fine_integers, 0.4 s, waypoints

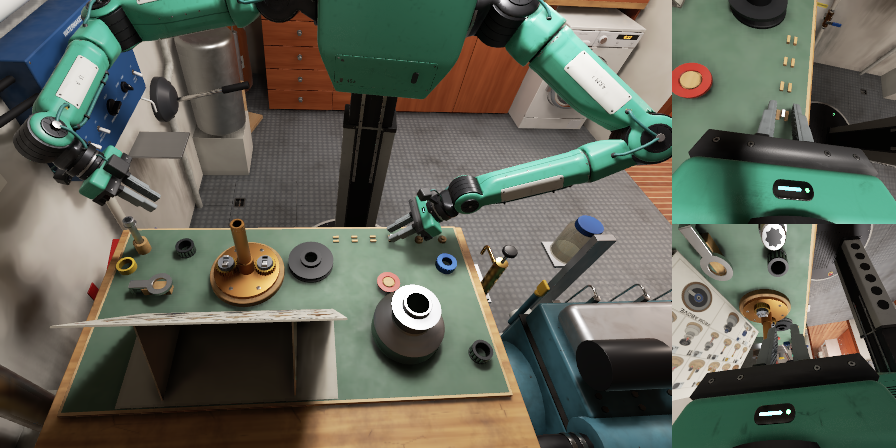R 461 -479 1098, -8 63 -77, -99 -13 0, 20. L 354 71 940, 9 -71 -70, -99 -13 1, 22. Base. Camera 980 -78 1685, -65 0 -76, -7 100 6
46142,-47877,109826,-19552,17118,7042,1975,35401,7111,94033,18789,-16403,7846,2188,0,0,0

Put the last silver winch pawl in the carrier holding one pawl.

46115,-47844,109853,-19551,17115,7042,1975,35357,7079,93700,18792,-16404,7869,2188,3,1,1
